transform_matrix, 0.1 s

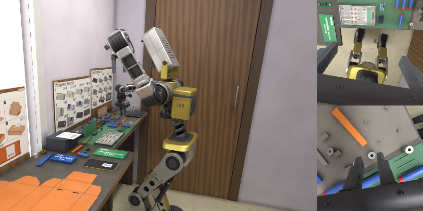R 448 -185 66, -3 -20 -98, -99 15 0, 25. L 335 69 420, 0 0 -100, 0 -100 0, 110. Base. Camera -343 1161 515, 34 -91 -23, -93 -37 7
right matrix: -0.144 -0.989 -0.028 0.448 -0.969 0.147 -0.200 -0.185 0.202 -0.001 -0.979 0.066; gripper: 0.025
left matrix: 1.000 0.000 0.001 0.335 0.000 -1.000 -0.001 0.069 0.001 0.001 -1.000 0.420; gripper: 0.110
base: 0.000 0.000 0.000

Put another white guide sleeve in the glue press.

right matrix: -0.144 -0.989 -0.029 0.448 -0.969 0.147 -0.198 -0.182 0.200 0.000 -0.980 0.066
left matrix: 1.000 0.000 0.001 0.334 0.000 -1.000 -0.001 0.069 0.001 0.001 -1.000 0.420
